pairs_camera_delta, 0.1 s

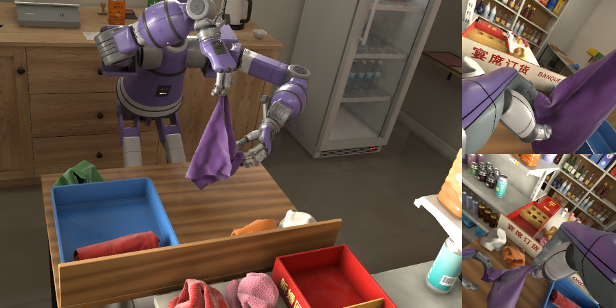R -24 -174 1306, -8 82 57, 55 51 -66, 0, tips 13 41 125, 20 52 126, 4 50 126, -13 47 121. L 21 -4 1462, -89 43 -14, -38 -53 76, 36, tips 15 -21 124, 21 -72 125, 4 -72 125, -13 -72 122. Base. Camera 927, 16 -84 -52

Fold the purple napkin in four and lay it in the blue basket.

R: thumb thumb_x=+4 thumb_y=+20 thumb_z=-8 index index_x=+0 index_y=-14 index_z=-6 middle middle_x=+0 middle_y=-6 middle_z=-3 ring ring_x=+0 ring_y=+1 ring_z=+0 | L: position x=+7 y=-2 z=+3 rotation rx=+0.0 ry=-0.4 rz=+0.6 grip=+1 thumb thumb_x=+0 thumb_y=+0 thumb_z=+0 index index_x=+0 index_y=+0 index_z=+0 middle middle_x=+0 middle_y=-1 middle_z=+0 ring ring_x=+0 ring_y=+0 ring_z=+0 | base forward=+0 left=+0 turn_left=+0.0
